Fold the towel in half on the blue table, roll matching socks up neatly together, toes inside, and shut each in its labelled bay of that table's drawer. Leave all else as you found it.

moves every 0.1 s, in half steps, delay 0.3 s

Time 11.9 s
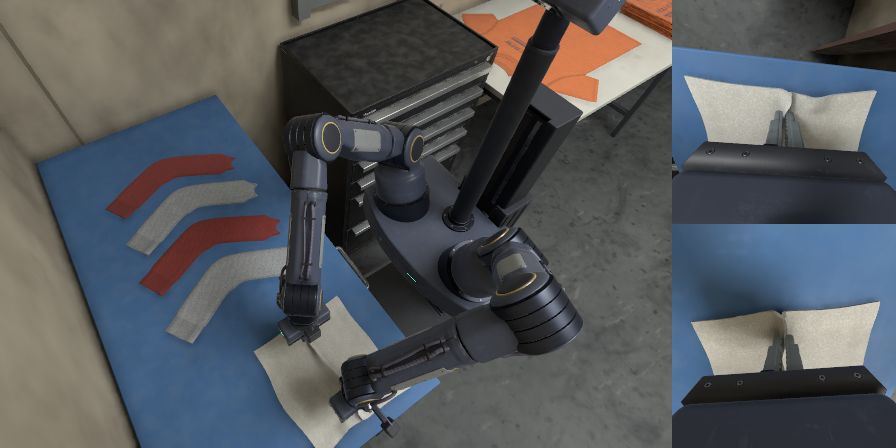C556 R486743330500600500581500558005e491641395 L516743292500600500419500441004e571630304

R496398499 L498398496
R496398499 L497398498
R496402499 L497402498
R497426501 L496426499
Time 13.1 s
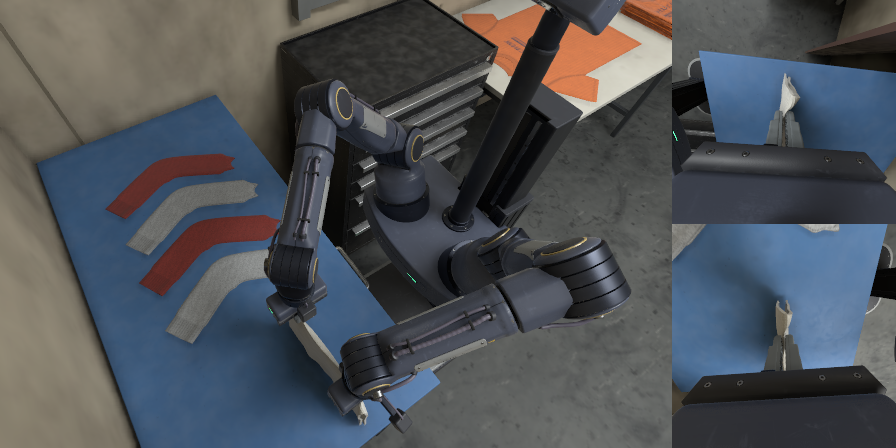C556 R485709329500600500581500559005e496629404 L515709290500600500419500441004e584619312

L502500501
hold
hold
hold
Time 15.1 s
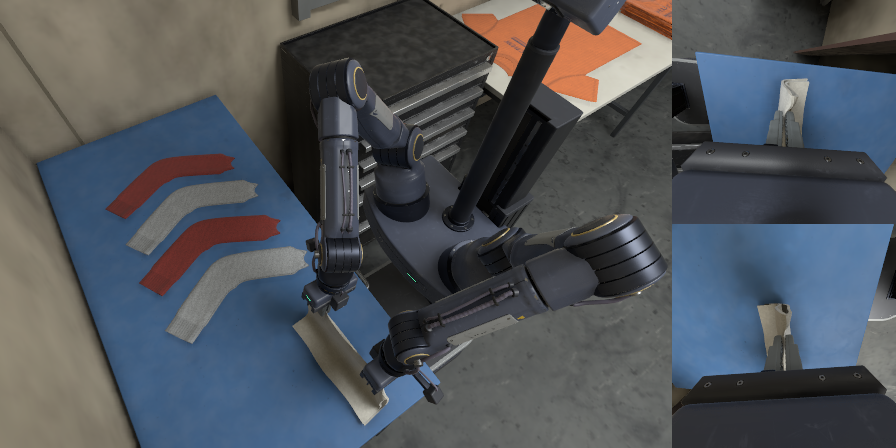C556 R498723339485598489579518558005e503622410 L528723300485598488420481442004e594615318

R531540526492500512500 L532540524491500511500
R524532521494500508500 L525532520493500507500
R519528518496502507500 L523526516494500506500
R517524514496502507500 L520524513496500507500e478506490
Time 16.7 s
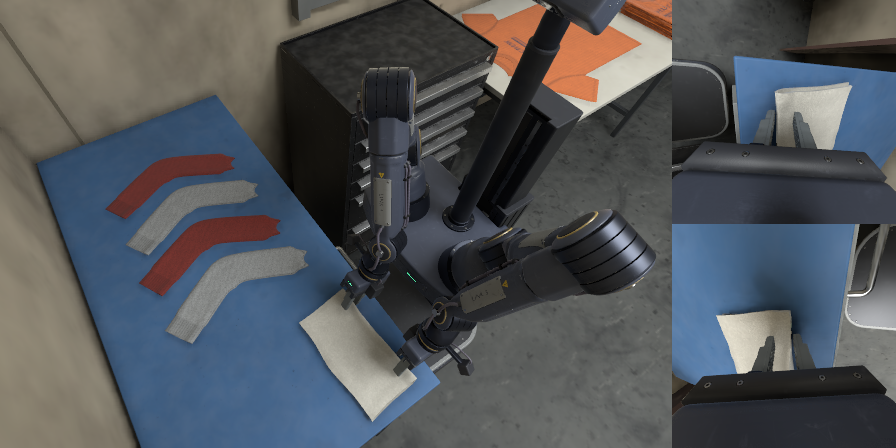C556 R513741350469592477575539554027e525618400 L543741311468592477425461446026e590614319

R509482508502500497510 L510482507502500497509
R509474508503500495500 L510476509503500495500
R507472507504500493500 L506474506504500493500
R506472506506500492500 L504474505504500493500
R506472506506500492500 L503472507504500493500
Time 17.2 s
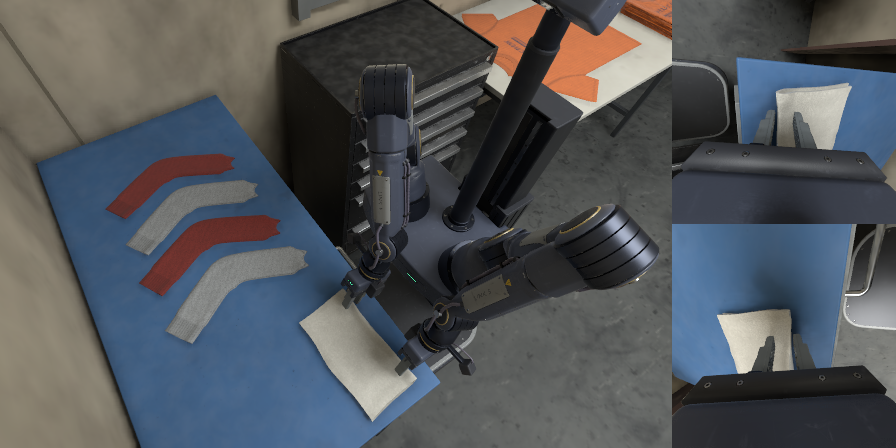C556 R514739351470593478575537554027e524617402 L545740311470593478425462446027e592613322

R504472505506500492500 L504472505506500492530
R495470511509500490500 L498464499510500485500
R484468516513502485500 L493456496513500480500
R477464520512504482500 L488448497516500480513
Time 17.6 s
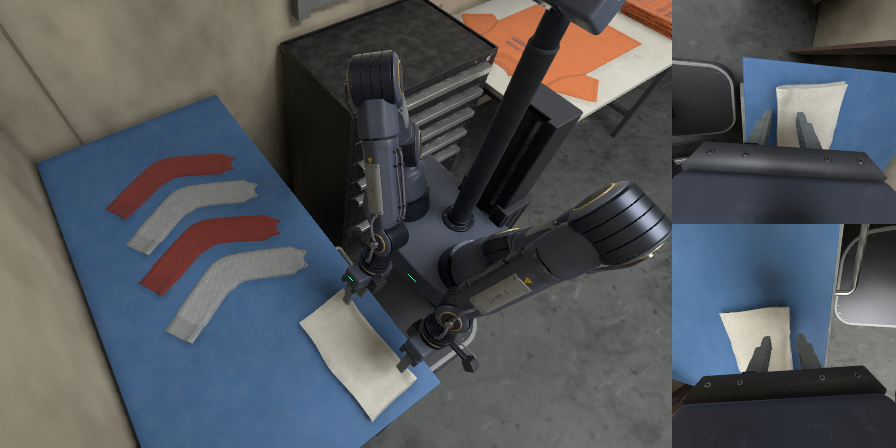C556 R515734352475595481577531556037e519615408 L545734312474594480423467445035e598610328

R459472540510506482500 L478442490517500478500
R435482567507510486503 L467432480518500476500
R413494591506512492500 L464438478516500480500
R404502604503514495500 L472454484510500485500
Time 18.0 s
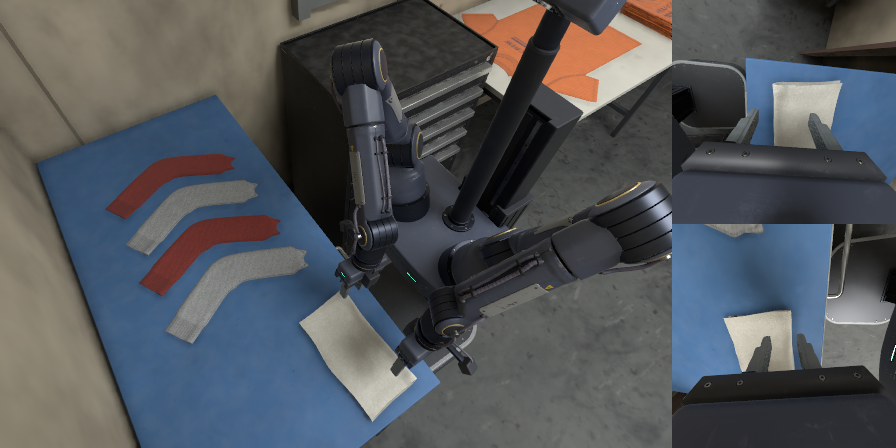C556 R512726355486598490581518556037e509615419 L544724311487599490420483442076e604610328

R401506607502514497500 L487478491506500492500
R400506609502516497500 L495490497
R402506606503516495500
R400506606503516495500
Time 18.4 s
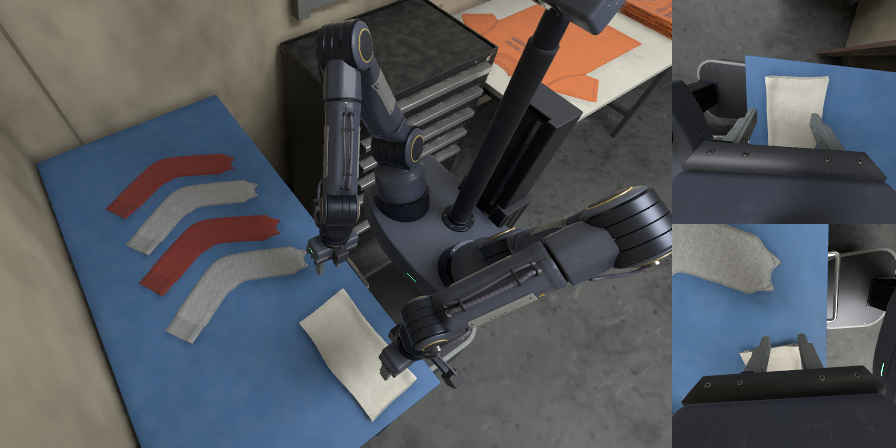C556 R497725371491599494585511551040e505614432 L538714307499600499419499442076e600611326

R400506606502516497503
R400506609502516497500
R400506609502514497500
R402506603502514497504
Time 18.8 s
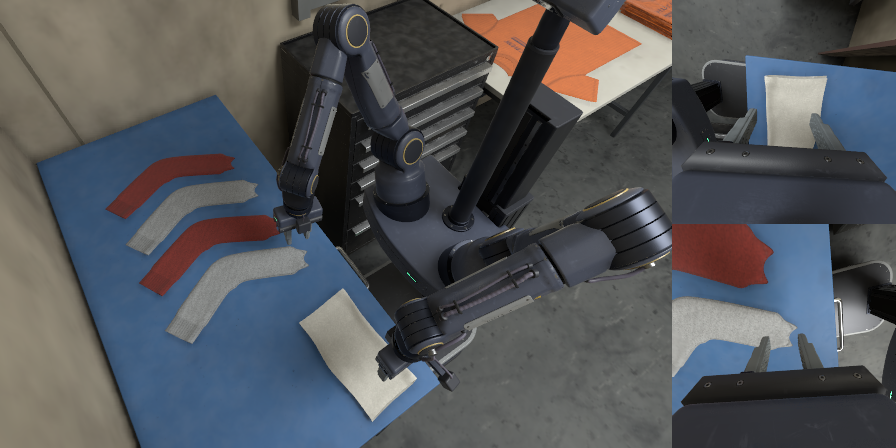C556 R476727392494600496591507541040e504615446 L537713307500600500419501442076e599611326

R400506606502516497500
R401506604502516497500
R404506604504514498500
R412506595504512498500
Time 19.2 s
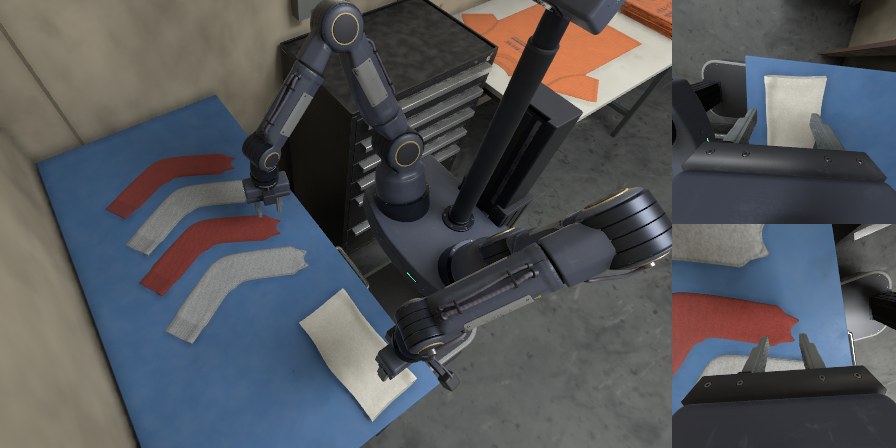C556 R455728414497600498595504531044e501617454 L537713307500600500419500442076e599611326

R430504576501510498500
R453502552501508498500
R474500528
R492498509502502501500
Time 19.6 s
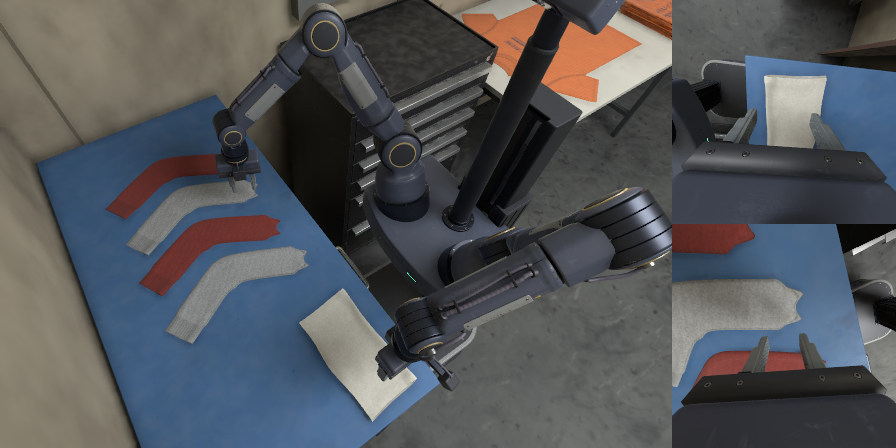C556 R433730437500600500598500520044e492624458 L537713307500600500419500442076e599611326

hold
R503498499
hold
hold
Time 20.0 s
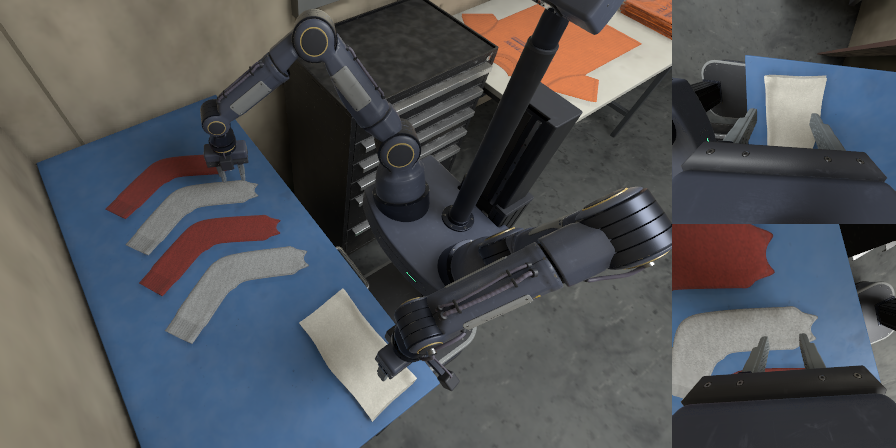C556 R428731443501600500598499518044e490626459 L537713307500600500419500442076e599611326

hold
R504498498 L503500499
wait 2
L503498499
hold
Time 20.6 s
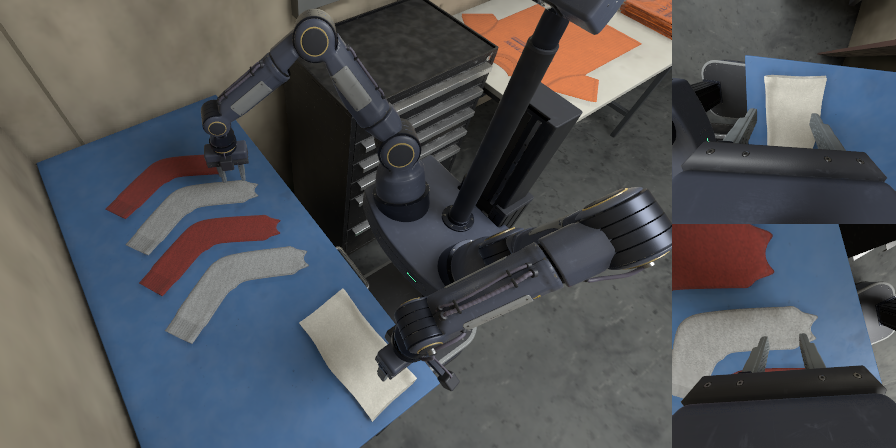C556 R429730442500600500598500517044e490626458 L537713307500600500419500442076e599611326

R503502499
R503514499
R503530499
R503548499
R502556497
R504552498
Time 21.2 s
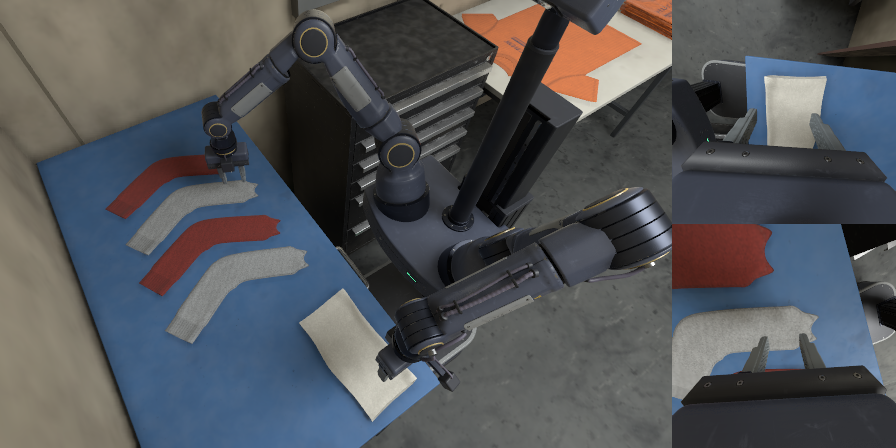C556 R429733442500600500598500518044e489626458 L537713306500600500419500442076e599611326

R504538498
R503522499
R503512499500500500490
R504514498500500500490
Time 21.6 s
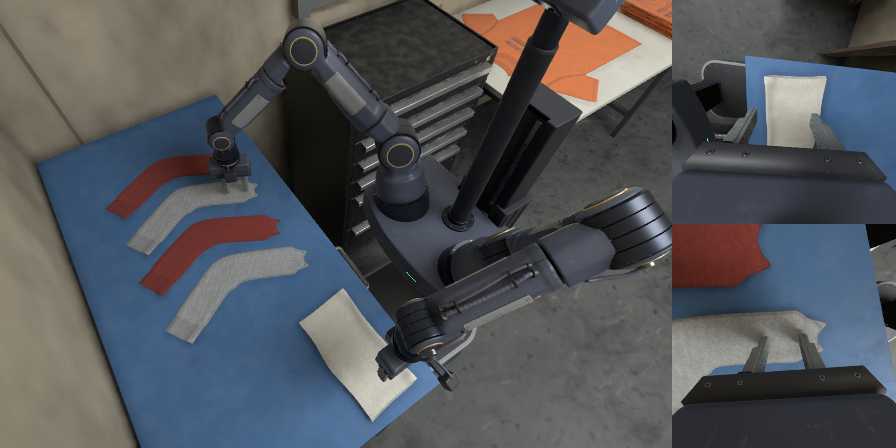C556 R429744442500600500598499517044e484631457 L537713306500600500419500442076e599611326

R504514498498500499490 L500500500
R504514498498500499490
R504514498500500500490
R505514496500500500490
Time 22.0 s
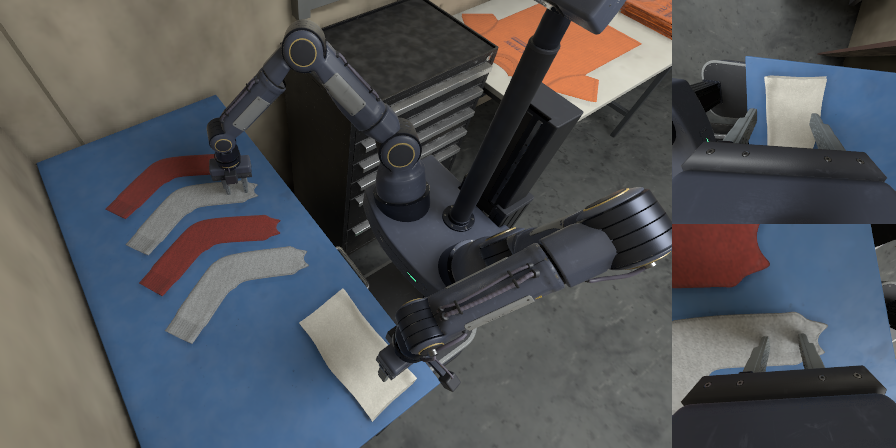C556 R429744441499600500598500517035e483632457 L537713306500600500419500442076e599611326

R505514496499500497490
R504514498499500497490
R504514501500500500493
R504514501500500500493
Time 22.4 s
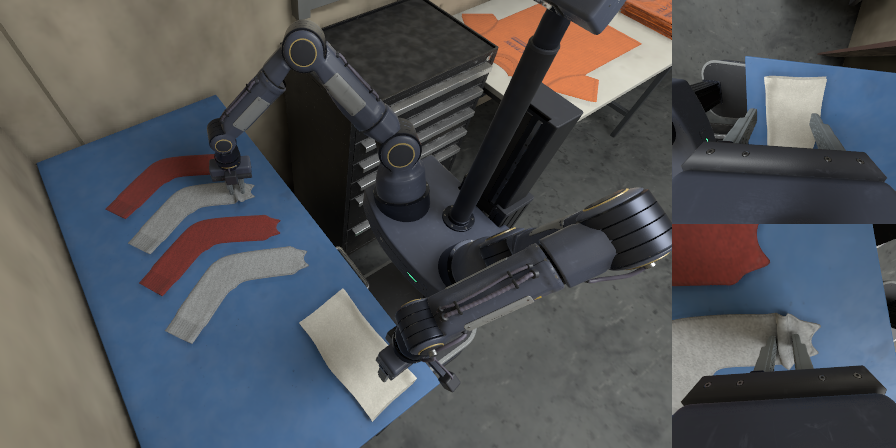C556 R429744441499600500599500517017e484631457 L537713306500600500419500442076e599611326

hold
hold
hold
R503504499 L492486497497488508500
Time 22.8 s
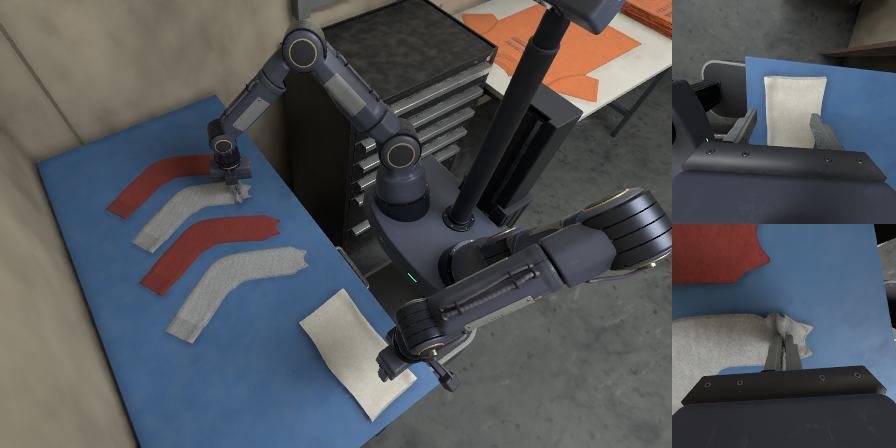C556 R429744441499600500599500517005e483631457 L537713306500600500419500442076e599611326

R499492497 L481472489498474518500
R491468492496500502500 L465450484503452531500
R482438483492500509500 L454430476511432544500
R472408474487500515500 L446416476526418551500
R461388464481500521500 L441412480542412552500
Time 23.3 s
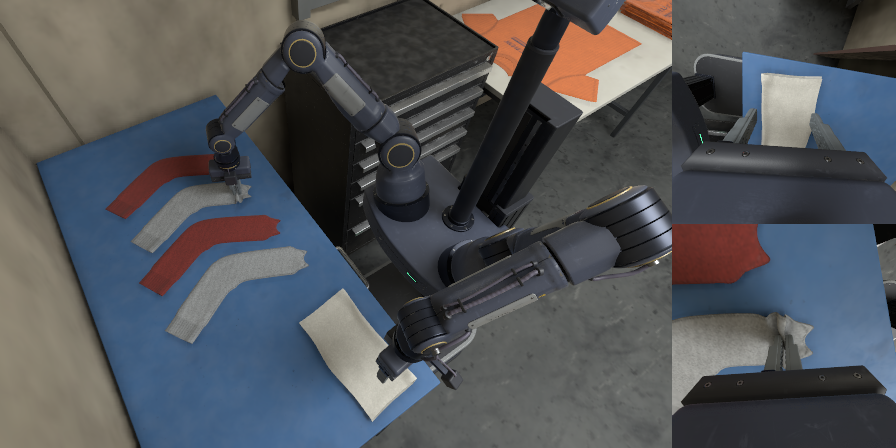C556 R429744440500600500599500517004e484631457 L535711305495600499424495435076e601610327

R449374454475500527500 L442418490558414546500
R443364449470500533500 L443420495569416541500
R440358445468498536500 L446426505577422532500
R439352444467494535500 L451432513586426526500
